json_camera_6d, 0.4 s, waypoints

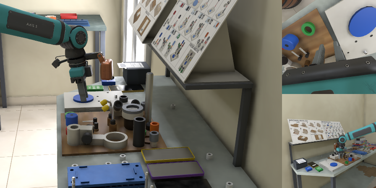R -209 9 1551, 13 93 34, 4 -35 94, 27. Camera 637, 4 -94 -35
{"arm": {"position": [-0.209, 0.009, 1.551], "rotation": [-0.990, 0.111, 0.083, 0.039, -0.351, 0.936], "gripper": 0.027}}

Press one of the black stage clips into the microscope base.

{"arm": {"position": [-0.166, 0.049, 1.449], "rotation": [-0.970, 0.215, -0.112, -0.184, -0.352, 0.918], "gripper": 0.027}}
